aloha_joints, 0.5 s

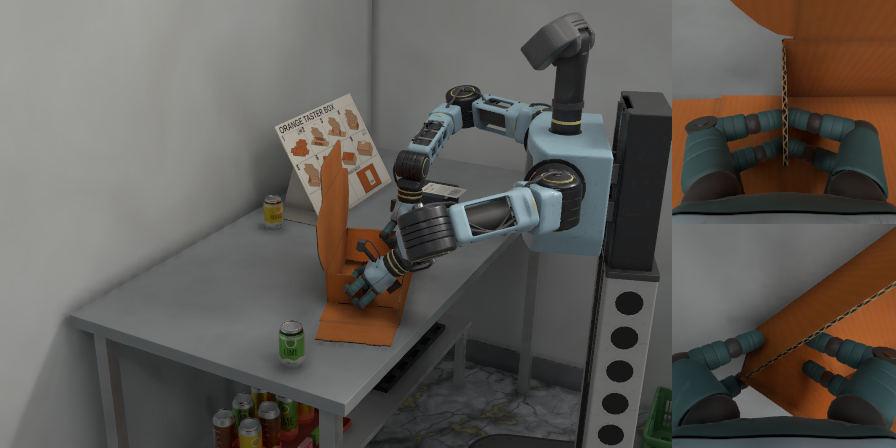R joints 94 44 -107 120 84 -71 20, 395 -110 36, 5 8 -100, 55 83 9, 34, tips 19 -25 109, 19 25 110, -19 27 111, -19 -26 110. L joints 89 39 -122 123 -163 72 20, 498 125 20, 77 0 -64, 0 -100 0, 0, tips 19 7 106, 19 -6 103, -19 -6 109, -19 8 109. Torso joints 616. Base. Camera 163 1829 922, 19 -90 -38, -98 -20 0
[1.554, 0.688, -2.130, 2.149, -2.849, 1.265, 0.349, 0.00, 0.019, 0.007, 0.106, 0.019, -0.006, 0.103, -0.019, -0.006, 0.109, -0.019, 0.008, 0.109, 1.640, 0.769, -1.870, 2.091, 1.463, -1.237, 0.348, 0.30, 0.019, -0.025, 0.109, 0.019, 0.025, 0.110, -0.019, 0.027, 0.111, -0.019, -0.026, 0.110, 0.616, 0.000, 0.000, 0.000]

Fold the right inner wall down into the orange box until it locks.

[1.556, 0.687, -2.126, 2.140, -2.827, 1.253, 0.338, 0.00, 0.019, 0.001, 0.104, 0.019, 0.002, 0.101, -0.019, 0.003, 0.101, -0.019, -0.001, 0.101, 1.606, 0.668, -1.905, 1.990, 1.480, -1.284, 0.482, 0.30, 0.019, -0.025, 0.110, 0.019, 0.025, 0.110, -0.019, 0.024, 0.109, -0.019, -0.025, 0.110, 0.616, 0.000, 0.000, 0.000]
